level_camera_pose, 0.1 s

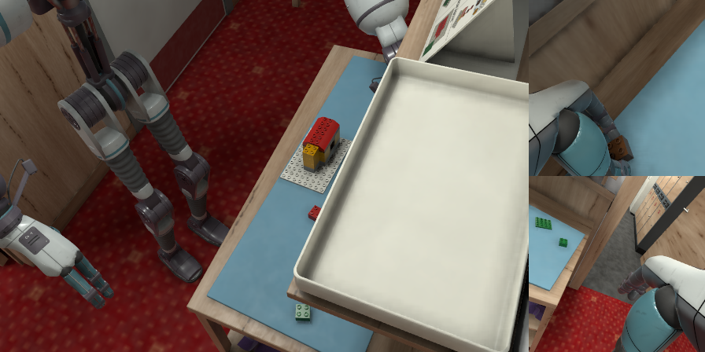R -463 847 413, 1 100 0, 79 -1 -61, 119, tips 21 -14 152, 30 130 154, 6 130 155. L 303 1064 849, 1 100 -1, -64 2 77, 18, tips 21 -31 153, 23 -84 155, 9 -54 93. Base. Camera 1096, -10 80 59, 99 12 0
R384712353501600500579499439119t500500500i500500500m500500500 L576766462501600499436502577018t500500500i500500500m500500500 B500500500

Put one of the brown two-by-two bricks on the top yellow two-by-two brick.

L576766462501600499436502577000t500494500i501506500
